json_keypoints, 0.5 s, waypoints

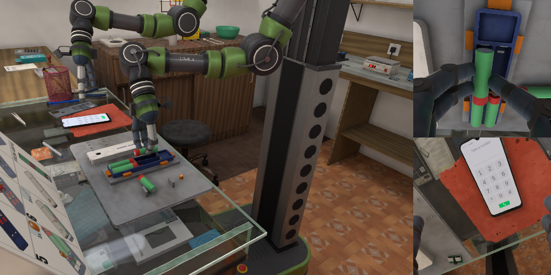R 672 -163 133, 3 1 -100, -29 -96 -2, 126, tips 0 -75 146, 12 74 147, -12 74 147. L 571 161 61, 6 4 -100, -14 99 3, 12, tips 0 14 144, 12 -15 147, -12 -15 147. Base. Camera 762 871 488, -41 -78 -47, -89 45 5
{"right": {"points": [668.7, -164.0, 253.2, 693.2, -92.7, 134.7, 650.6, -232.4, 131.8], "thumb": [0.0, -74.9, 145.6], "index": [11.5, 73.6, 146.7], "middle": [-11.5, 73.6, 146.7]}, "left": {"points": [563.9, 155.7, 180.6, 568.6, 176.6, 61.4, 573.1, 145.0, 60.3], "thumb": [0.0, 14.5, 144.5], "index": [11.5, -14.6, 146.6], "middle": [-11.5, -14.6, 146.6]}, "base": [0.0, 0.0, 0.000]}

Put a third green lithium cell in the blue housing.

{"right": {"points": [668.0, -163.8, 253.6, 692.6, -92.4, 135.1, 650.0, -232.2, 132.3]}, "left": {"points": [557.0, 159.3, 168.5, 568.7, 171.3, 49.3, 571.4, 151.5, 49.2], "thumb": [0.0, 2.0, 140.0], "index": [11.5, -2.9, 142.4], "middle": [-11.5, -2.8, 142.4]}, "base": [0.0, 0.1, 0.000]}
